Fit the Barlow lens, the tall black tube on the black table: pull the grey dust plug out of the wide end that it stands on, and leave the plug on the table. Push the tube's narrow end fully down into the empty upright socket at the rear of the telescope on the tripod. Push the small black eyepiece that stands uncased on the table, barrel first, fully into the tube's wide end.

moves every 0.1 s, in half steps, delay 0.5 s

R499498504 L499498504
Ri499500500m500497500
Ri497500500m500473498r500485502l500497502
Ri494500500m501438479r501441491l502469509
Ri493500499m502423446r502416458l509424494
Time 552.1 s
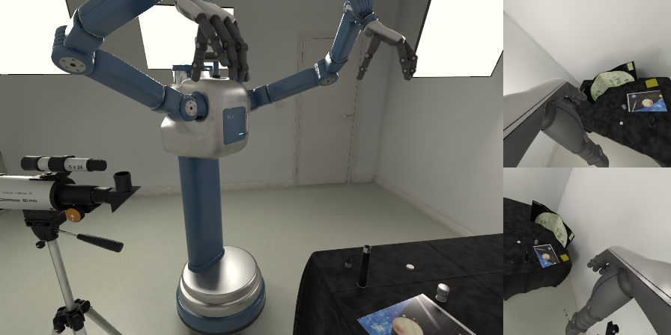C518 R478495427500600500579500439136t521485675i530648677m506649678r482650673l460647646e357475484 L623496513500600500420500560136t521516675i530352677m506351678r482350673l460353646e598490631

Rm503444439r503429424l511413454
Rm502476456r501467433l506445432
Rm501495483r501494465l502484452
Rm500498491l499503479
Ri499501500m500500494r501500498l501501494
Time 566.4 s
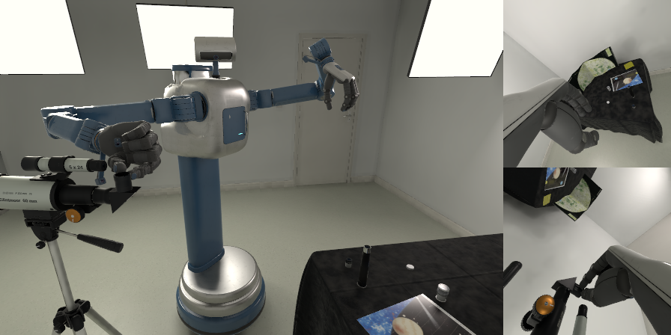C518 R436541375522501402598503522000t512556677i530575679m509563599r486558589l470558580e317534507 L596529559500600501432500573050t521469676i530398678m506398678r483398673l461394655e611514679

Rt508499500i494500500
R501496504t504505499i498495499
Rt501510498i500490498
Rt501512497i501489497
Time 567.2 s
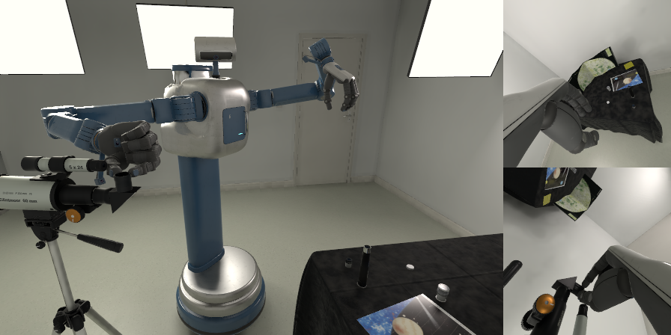C518 R436541375522501402598503522000t523551677i524578678m509563599r486558589l470558580e317534507 L596529559500600501432500573050t521469676i530398678m506398678r483398673l461394655e611514679

Rt499509497
Ri502491497
Rt499510497
Rt500509498i502490497
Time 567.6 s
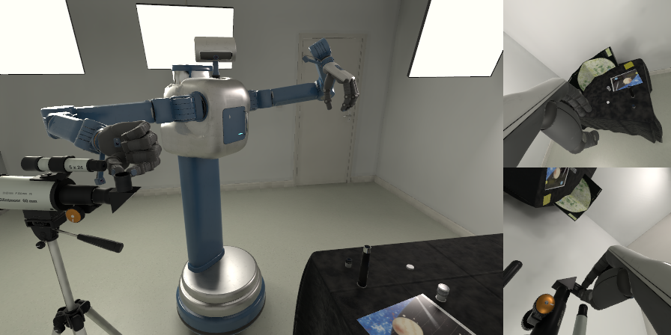C518 R436541375522501402598503522000t521554677i524577678m509563599r486558589l470558580e317534507 L596529559500600501432500573050t521469676i530398678m506398678r483398673l461394655e611514679

hold
Rt499498500i502501500
Rt499495500i503504500
Ri502504500
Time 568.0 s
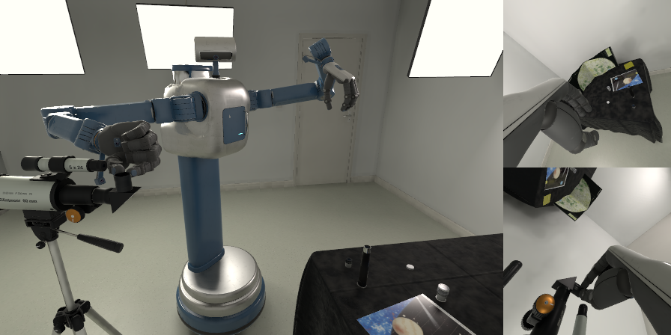C518 R436541375522501402598503522000t519554676i525577678m509563599r486558589l470558580e317534507 L596529559500600501432500573050t521469676i530398678m506398678r483398673l461394655e611514679

Rt501496500i499504500
R499496504t503498500i496502500
Rt505498500i496501500
R501496504t504500500i497499500
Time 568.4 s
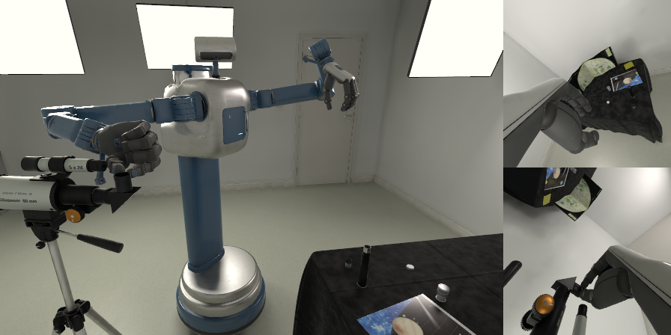C518 R436541375522501402598503522000t517553677i527578678m509563599r486558589l470558580e317534507 L596529559500600501432500573050t521469676i530398678m506398678r483398673l461394655e611514679

Rt503504499i499496499
Rt502509499i501491498
Rt501512498i501489498
Rt499511498i502490498
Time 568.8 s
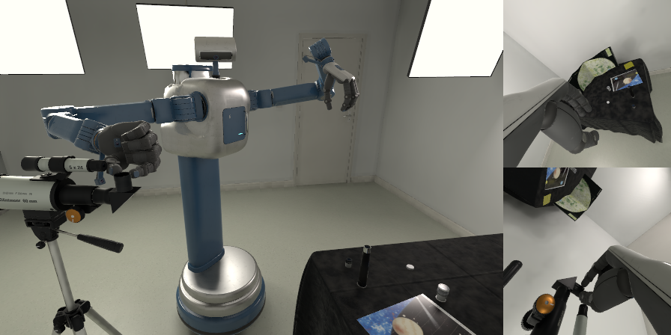C518 R436541375522501402598503522002t520549677i524581678m509563599r486558589l470558580e317534507 L596529559500600501432500573050t521469676i530398678m506398678r483398673l461394655e611514679

hold
hold
Ri501491497
Rt500509498
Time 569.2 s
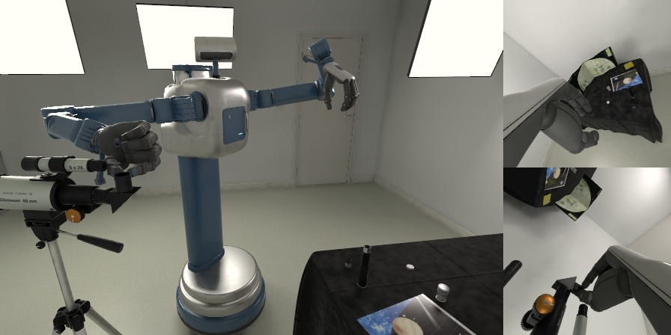C518 R436541375522501402598503522000t522552677i523577678m509563599r486558589l470558580e317534507 L596529559500600501432500573050t521469676i530398678m506398678r483398673l461394655e611514679

hold
hold
Rt500509497
hold
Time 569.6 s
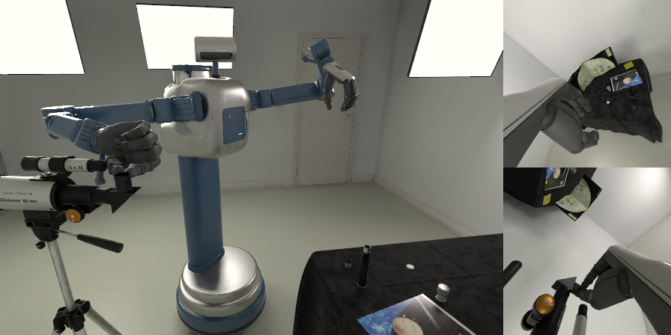C518 R436541375522501402598503522000t521553677i524576678m509563599r486558589l470558580e317534507 L596529559500600501432500573050t521469676i530398678m506398678r483398673l461394655e611514679

Rt500499500i500501500
R499496504t500496500i501504500
Rt500495500i501505500
R500496502t501496500
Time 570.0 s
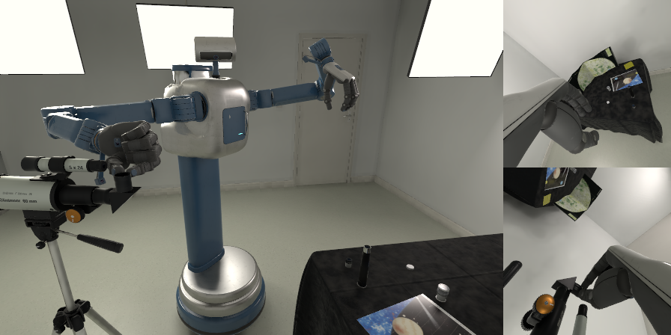C518 R436541375522501402598502522000t520554677i523576678m509563599r486558589l470558580e317534507 L596529559500600501432500573050t521469676i530398678m506398678r483398673l461394655e611514679

Ri499502500
Rt502499500
Rt502500500
Rt502503499i500498499
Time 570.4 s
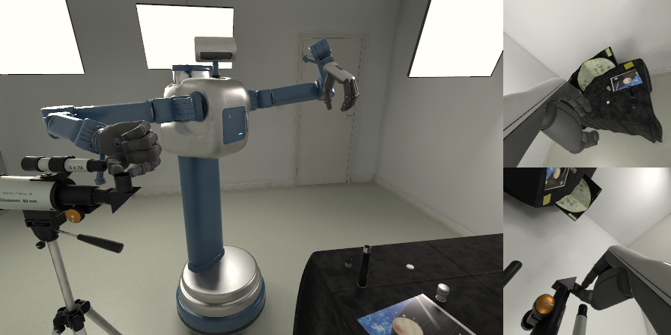C518 R436541375522501402598503522000t520550677i524579678m509563599r486558589l470558580e317534507 L596529559500600501432500573050t521469676i530398678m506398678r483398673l461394655e611514679

Rt501507499i500493499
Rt501512498i501489498
Rt498511498i501489498
hold
R500498502
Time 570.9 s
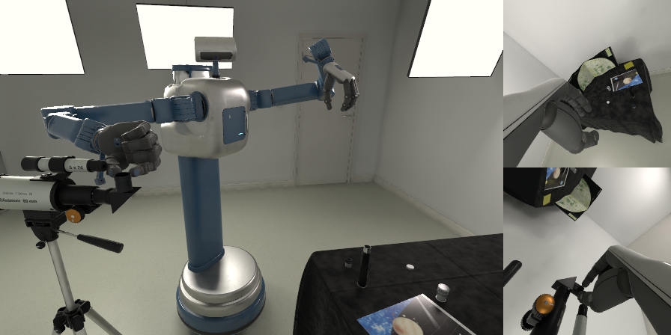C518 R436541375522501402598503522002t522549677i523581678m509563599r486558589l470558580e317534507 L596529559500600501432500573050t521469676i530398678m506398678r483398673l461394655e611514679

hold
hold
R498496502
hold
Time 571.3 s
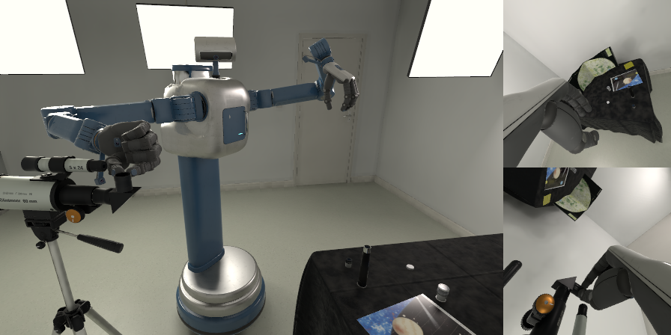C518 R436541375522501402598503522000t521554676i523576678m509563599r486558589l470558580e317534507 L596529559500600501432500573050t521469676i530398678m506398678r483398673l461394655e611514679

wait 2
Rt503508498
Rt503504499i501496498
Rt502498500i500502499
Rt502495500i500505500
Rt501495500
hold
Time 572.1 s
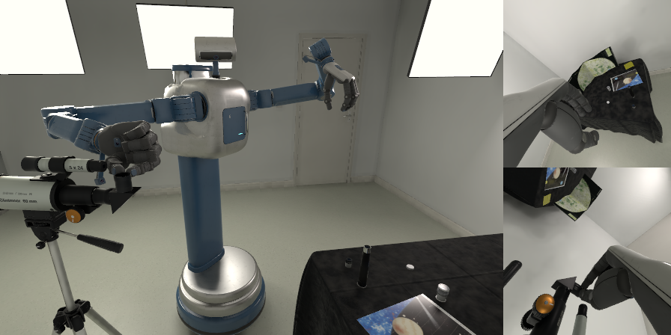C518 R436541375522501402598503522000t520554676i523576678m509563599r486558589l470558580e317534507 L596529559500600501432500573050t521469676i530398678m506398678r483398673l461394655e611514679

R501496504
Rt499499500
Rt500501500
Ri499502500m500500503r500499502l500499501
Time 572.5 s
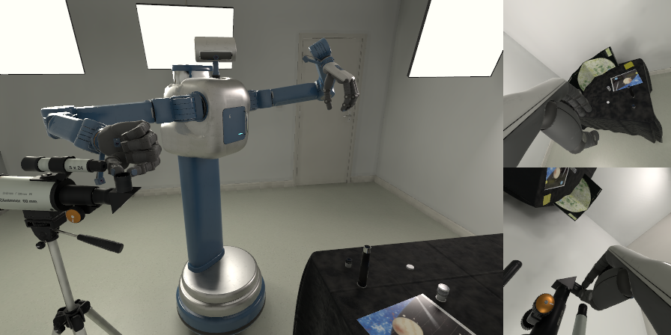C518 R436541375522501402598503522000t522551676i523580678m509563600r486558589l470558580e317534507 L596529559500600501432500573050t521469676i530398678m506398678r483398673l461394655e611514679

Rt500501500r499500503l501498504
Rm500500503
R500496512m500500502r500500503l500499503
R497498525m500499502r500499502
R495498543500498498500
R491498560499498496500m500499502
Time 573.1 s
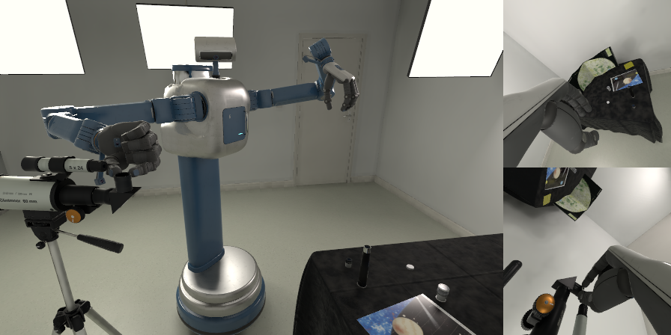C518 R436541375522501402598503522002t522549677i523582678m509563601r486558590l470557581e317534507 L596529559500600501432500573050t521469676i530398678m506398678r483398673l461394655e611514679

R492498562
R494498549500500498500
R498498531
hold
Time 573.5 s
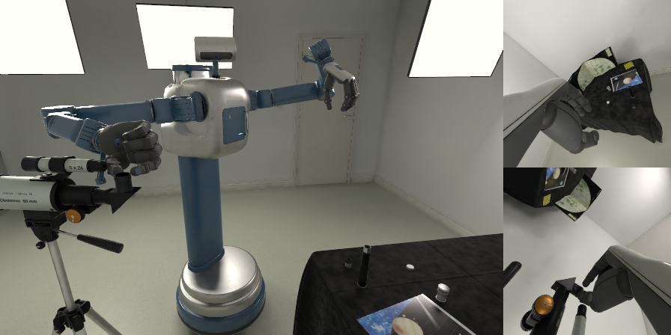C518 R436541377522501402598502522002t522549677i522583678m509563604r486557594l469556584e316534510 L596529559500600501432500573050t521469676i530398678m506398678r483398673l461394655e611514679

hold
R498498502
hold
hold
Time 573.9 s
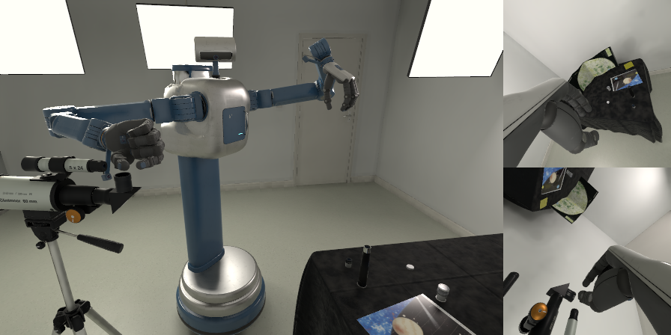C518 R434541388523500403597500523002t522549677i522583678m509562606r486557594l469556584e312535517 L596529560500600501432500573050t521469676i530398678m506398678r483398673l461394655e611514679

hold
R499494506
hold
hold
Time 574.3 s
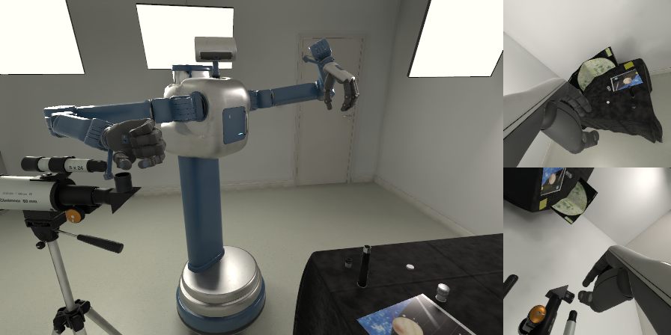C518 R434542388523500403597500523002t522549677i522583678m509562606r486557594l469556584e312535517 L596529559500600501432500573050t521469676i530398678m506398678r483398673l461394655e611514679

hold
Rt500498500i500505501m499500501
Rt499483503i499516503m499501516r500498506l501499502
Rt500466504i499540503m497521550r499500536l503494520
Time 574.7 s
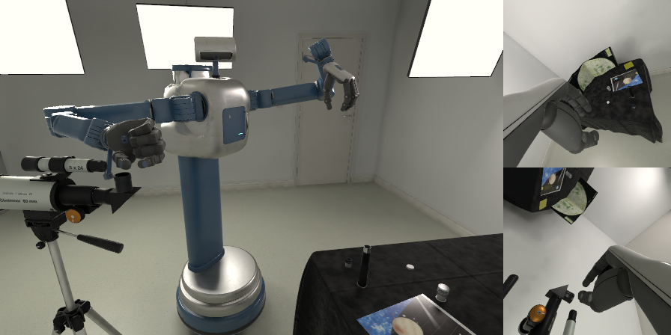C518 R434541389523500403597500523002t522549677i522583678m509562606r486557594l469556584e312534518 L596529559500600501432500573050t521469676i530398678m506398678r483398673l461394655e611514679

Rt500449501i503547501m496564567r496535571l498517557
Rt501456497i506544496m496581551r496586569l491562566
Ri504521497m499563521r498584540l488592538
R499496504500500498500t500484496i505514496m501529502r500552508l489572505
Rm501511500r501519497l498535490
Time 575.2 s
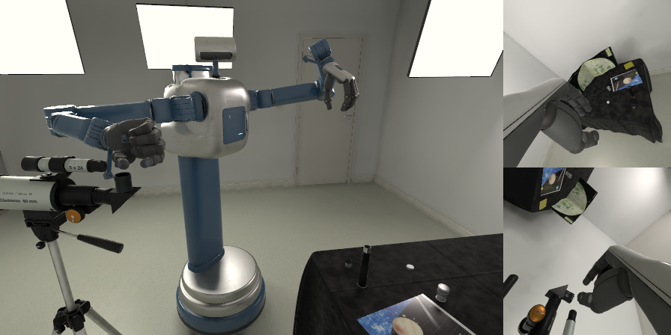C518 R434541389523500403597500523044t521525680i521611682m507570642r485553617l472550597e312535518 L596529559500600501432500573050t521469676i530398678m506398678r483398673l461394655e611514679

Rr500510498l501511494
R501498504
hold
Ri500499501r500501500
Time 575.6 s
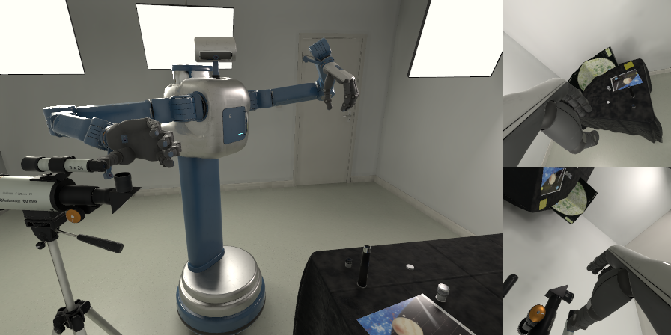C518 R434541389523500403597500523136t522487676i528645678m505646678r482641674l458641650e312535518 L596529559500600501432500573050t521469676i530398678m506398678r483398673l461394655e611514679

hold
Ri500500501
hold
hold
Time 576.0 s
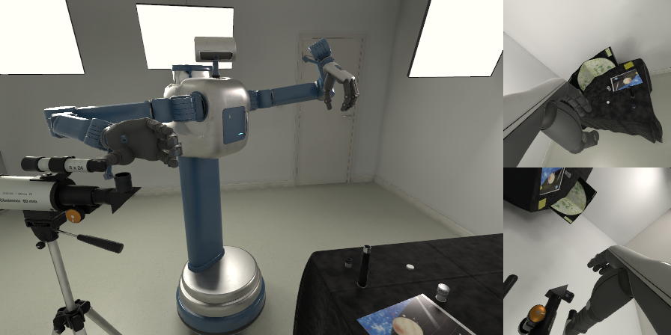C518 R434541389523500403597500523136t521484675i530649676m505649678r482649673l461644648e312536518 L596529559500600501432500573050t521469676i530398678m506398678r483398673l461394655e611514679

Ri500504499
R499498504
R499498504500500502500
hold
hold
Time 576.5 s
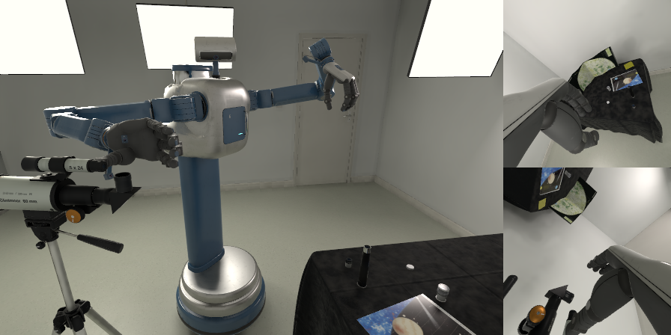C518 R434541389523500403597500523136t521484675i529643679m505649678r482650673l461644648e312535518 L596529559500600501432500573050t521469676i530398678m506398678r483398673l461394655e611514679

hold
Re505504493
hold
Re503510494
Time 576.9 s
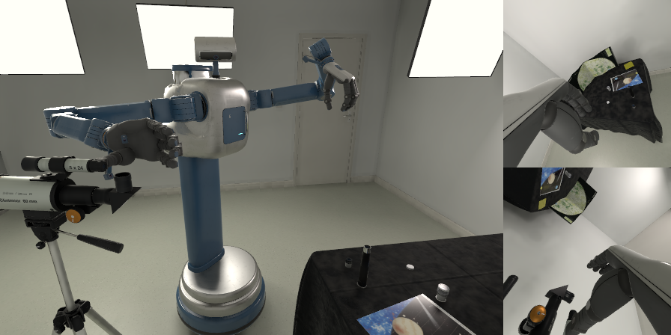C518 R434542389523500403597500523136t521484675i529647677m505649678r482650673l461644648e312534518 L596529559500600501432500573050t521469676i530398678m506398678r483398673l461394655e611514679

Re503508494
Re503508494
R501498504e503500494
Re503500494
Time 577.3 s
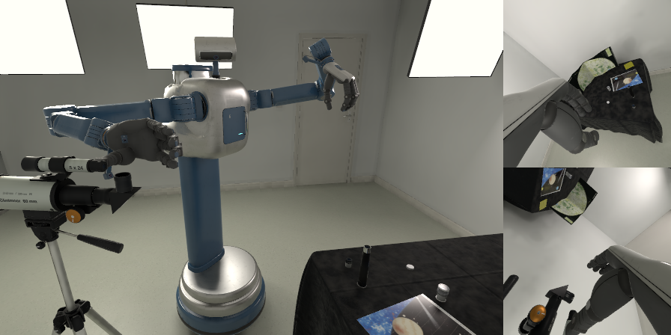C518 R434542389523500403597500523136t521484675i529647677m505649678r482650673l461644648e312535518 L596529559500600501432500573050t521469676i530398678m506398678r483398673l461394655e611514679

Re503500494
Re503512494
Re503512496
Re503512496
Re503512494
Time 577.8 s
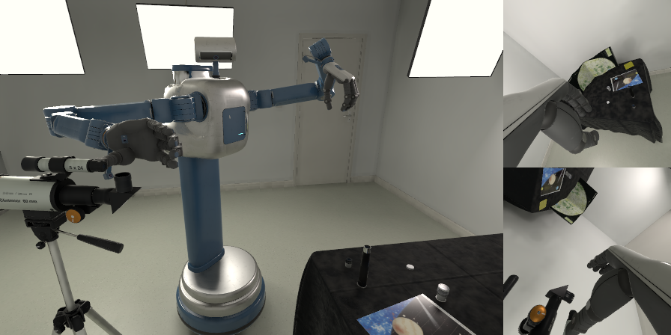C518 R434542389523500403597500523136t521484675i529647677m505649678r482650673l461644648e312535517 L596529559500600501432500573050t521469676i530398678m506398678r483398673l461394655e611514679

Re503514496
Re503518496
Rt500501500i500499500m500499499r500499500l499498501e503522496
R505502509501498496500t500505501i500496500m500495499r500495500l499495503e505518493
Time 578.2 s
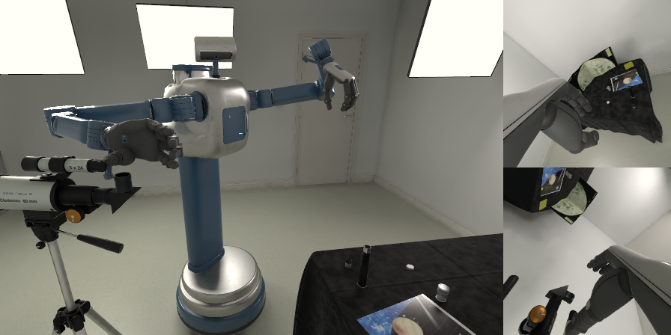C518 R434542389523500403597500523136t521484675i529647677m505649678r482650673l461644648e312535518 L596529559500600501432500573050t521469676i530398678m506398678r483398673l461394655e611514679

R514508518501496490500t500508501i500493500m500492499r500492500l499493503e507550495
R530520532501490478500t500510501i501494499m500490500r500490500l500493503e512606500
R546530545504486465500t500510501m500490501r500490500l500493503e511544491
R566544560504482451500t500510500i500494499m500489500r500489500l500494503e512524482
R588556576506478435500t500510500i500492500m500489500r500489500l500493503e518516467
R604570590507478412500t500511500i500490500m500489500r500489500l501491502e532530448
R611576593509480396500t500511500i500490500m500489500r500490500l501491501e549540423
